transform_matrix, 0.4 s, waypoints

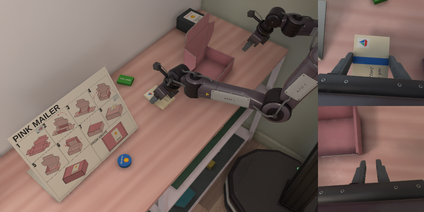R 407 -154 131, 40 0 -92, 0 -100 0, 22. L 602 281 77, 47 -6 -88, -14 -99 -1, 79. Base. Camera 108 1020 1076, 36 -53 -77, -83 -56 0
right matrix: 0.918 -0.002 0.397 0.407 -0.001 -1.000 -0.004 -0.154 0.397 0.003 -0.918 0.131; gripper: 0.022
left matrix: 0.873 -0.143 0.466 0.602 -0.131 -0.990 -0.059 0.281 0.470 -0.010 -0.883 0.077; gripper: 0.079
base: 0.000 0.000 0.000

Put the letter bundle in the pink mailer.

right matrix: 0.918 -0.002 0.397 0.407 -0.001 -1.000 -0.003 -0.155 0.397 0.003 -0.918 0.131
left matrix: 0.880 -0.085 0.468 0.484 -0.077 -0.996 -0.036 0.169 0.469 -0.004 -0.883 0.107; gripper: 0.078
